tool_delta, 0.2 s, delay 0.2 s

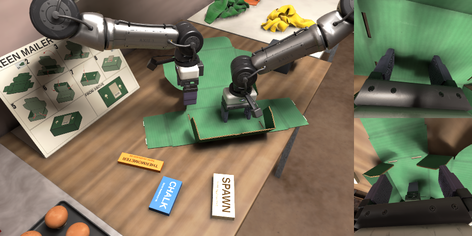R 21 554 710, 0 100 -3, -17 3 98, 94. L 188 662 713, 0 100 0, -99 0 -17, 69. Base. Camera 1476, -1 69 73, 100 1 0

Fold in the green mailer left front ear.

R496515520509500499500 L499498507500500500501 B500500500
